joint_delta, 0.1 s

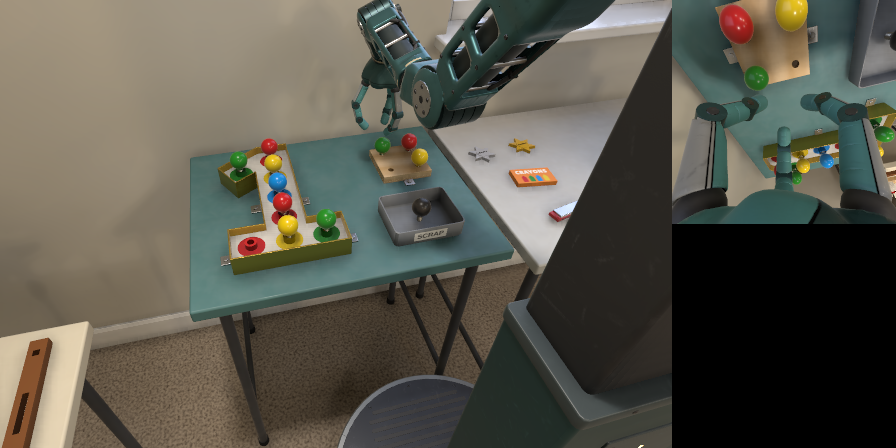R joints -5 30 74 -24 -80 -133, 571 12 126, -9 8 -99, -73 67 12, 46, tips 0 -31 152, 27 16 153, -27 16 153. Torso joints 724. Base. Camera -258 323 637, 71 -18 -68, -25 -97 -1

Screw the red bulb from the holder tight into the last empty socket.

R552521455505546474499t500500500i500500500m500499500 B500500500
